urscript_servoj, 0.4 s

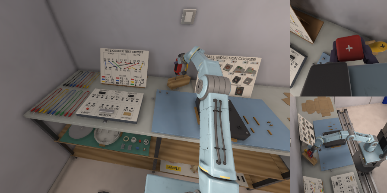R joints 1 53 5 43 22 51 -66, 858 93 220, 65 46 -60, 58 -81 0, 41. Torso joints 403. Base. Camera 23 198 598, 74 12 -67, 16 -99 0
servoj([0.0231, 0.9239, 0.0852, 0.7481, 0.3897, 0.8889, -1.1519])
rq_move(108)
set_torso([0.403])
set_base([0.000, 0.000, 0.0000])

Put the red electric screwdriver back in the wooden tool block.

servoj([0.0398, 0.9222, 0.1195, 0.8248, 0.4254, 0.8102, -1.1873])
rq_move(142)
set_base([0.000, 0.000, 0.0001])
